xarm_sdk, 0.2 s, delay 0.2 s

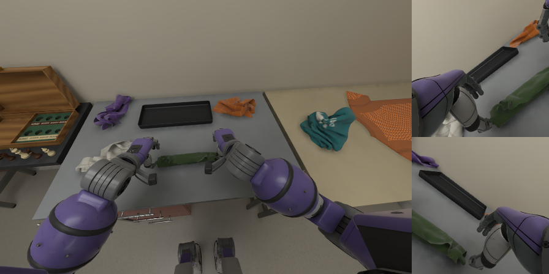R 411 -80 882, 21 1 -98, 98 7 21, 53, tips 15 13 124, 24 81 126, 6 81 125, -10 40 66. L 395 166 882, 20 -1 -98, -98 7 -20, 53, tips 15 -13 124, 23 -81 125, 6 -81 125, -10 -40 66. Base. Head -5 55. Camera 143 -6 1341, 57 -5 -82, -9 -100 0
right.set_servo_cartesian([410.8, -79.6, 882.3, 167.9, 0.0, 94.2])
right.set_gripper_position(467)
right.move_thumb(14.6, 13.0, 124.5)
right.move_index(23.6, 80.7, 125.6)
right.move_middle(6.1, 80.8, 125.4)
right.move_ring(-9.9, 40.0, 66.4)
left.set_servo_cartesian([394.7, 165.8, 882.2, -168.2, 0.0, -94.0])
left.set_gripper_position(468)
left.move_thumb(15.0, -12.9, 124.4)
left.move_index(23.5, -80.6, 125.2)
left.move_middle(6.4, -80.7, 125.4)
left.move_ring(-10.0, -39.9, 66.3)
base.move(0.0, 0.0, 0.0)
head.move(-4.9, 54.9)

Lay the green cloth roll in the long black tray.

right.set_servo_cartesian([407.7, -72.1, 869.8, 171.0, 0.1, 93.7])
right.set_gripper_position(466)
right.move_thumb(14.7, 13.1, 124.5)
right.move_index(23.6, 80.4, 125.6)
right.move_ring(-9.9, 40.0, 66.5)
left.set_servo_cartesian([395.4, 160.3, 869.7, -171.2, 0.1, -93.1])
left.set_gripper_position(465)
left.move_thumb(15.0, -12.7, 124.4)
left.move_index(23.4, -80.8, 125.2)
left.move_middle(6.4, -81.0, 125.3)
left.move_ring(-10.0, -39.7, 66.1)
base.move(0.1, -0.1, 0.0)
